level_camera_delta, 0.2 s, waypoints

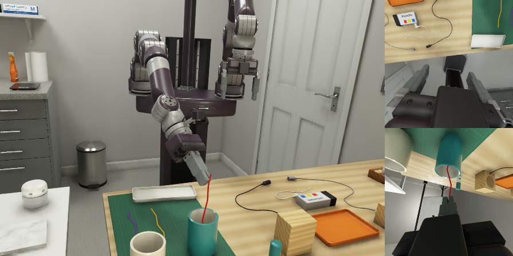R 46 333 662, 49 61 -62, 61 26 75, 2. L 166 184 992, 0 100 0, -100 0 -3, 94. Base. Camera 1322, 2 29 96, 100 -5 0

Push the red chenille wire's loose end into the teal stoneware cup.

R498533498500500500499 L500500500 B500500500
